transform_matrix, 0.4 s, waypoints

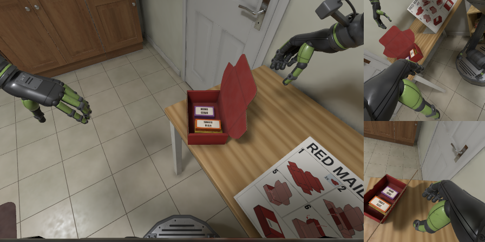R 499 -281 1095, -10 28 -96, 99 6 -9, 60, tips 15 9 124, 21 84 125, 4 84 125, -12 85 122, -28 87 109. L 380 322 1034, -1 -2 -100, 1 100 -2, 96, tips 16 13 123, 21 -106 124, 4 -106 126, -13 -107 122, -27 -101 104. Base. Head 0 54. Camera 96 0 1419, 58 0 -81, 0 -100 0
right matrix: -0.030 0.994 -0.105 0.499 0.960 0.058 0.275 -0.281 0.280 -0.092 -0.956 1.095; gripper: 0.060; thumb: 0.015 0.009 0.124; index: 0.021 0.084 0.125; middle: 0.004 0.084 0.125; ring: -0.012 0.085 0.122; little: -0.028 0.087 0.109
left matrix: -1.000 0.007 -0.012 0.380 0.007 1.000 -0.016 0.322 0.012 -0.016 -1.000 1.034; gripper: 0.096; thumb: 0.016 0.013 0.123; index: 0.021 -0.106 0.124; middle: 0.004 -0.106 0.126; ring: -0.013 -0.107 0.122; little: -0.027 -0.101 0.104
base: 0.000 0.000 0.000
head: 0.000 0.944

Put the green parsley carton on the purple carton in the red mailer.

right matrix: -0.013 0.995 -0.103 0.485 0.946 0.046 0.322 -0.366 0.325 -0.093 -0.941 1.045; gripper: 0.063; thumb: 0.015 0.008 0.124; index: 0.021 0.086 0.125; middle: 0.004 0.085 0.125; ring: -0.013 0.086 0.122; little: -0.028 0.088 0.109
left matrix: -1.000 0.007 -0.012 0.380 0.007 1.000 -0.015 0.322 0.012 -0.015 -1.000 1.035; thumb: 0.015 0.012 0.124; index: 0.021 -0.105 0.124; middle: 0.004 -0.107 0.126; ring: -0.013 -0.107 0.121; little: -0.028 -0.105 0.102
